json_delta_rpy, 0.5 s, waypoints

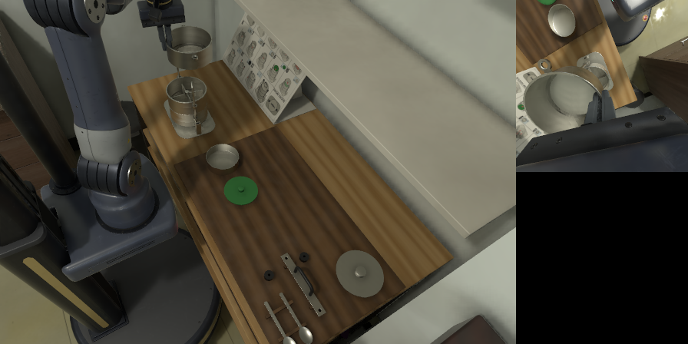R 322 295 316, 0 0 -100, -98 18 0, 4. Base. Camera 69 -564 907, 35 48 -80, 86 -51 7

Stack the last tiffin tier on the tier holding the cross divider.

{"arm": {"position": {"x": -14.3, "y": 28.7, "z": -80.0}, "rotation": {"roll": 0.4, "pitch": -0.2, "yaw": 6.4}, "grip": 0.00}}
